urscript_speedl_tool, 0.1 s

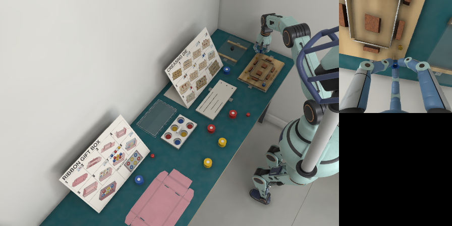R 497 1379 1345, 1 100 0, -60 0 80, 14, tips 0 -14 145, 12 7 145, -14 8 145. Base. Camera 1443, -7 84 54, 100 8 0

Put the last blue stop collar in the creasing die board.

speedl(in_tool([0.001, 0.000, 0.026, 0.00, 0.00, 0.00]), a=5)
rq_move(255)
set_thumb([0.000, 0.000, 0.000])
set_index([0.000, 0.000, 0.000])
set_middle([0.000, 0.000, 0.000])
set_base([0.000, 0.000, 0.00])
